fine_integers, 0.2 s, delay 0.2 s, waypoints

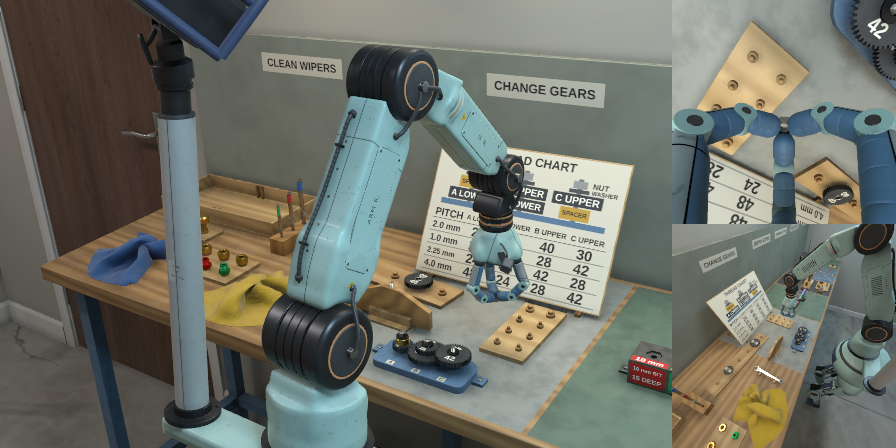R 439 -49 103, 0 0 -100, -15 99 0, 8, tips 0 -12 132, 11 6 132, -10 6 132. Base. Camera -774 -639 863, 72 56 -40, 59 -80 -7
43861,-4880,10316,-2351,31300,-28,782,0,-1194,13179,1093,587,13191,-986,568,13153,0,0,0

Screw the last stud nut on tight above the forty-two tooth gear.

32676,-2801,10315,-16639,26727,53,0,0,-969,13059,707,433,12919,-681,371,12950,-55,15,0
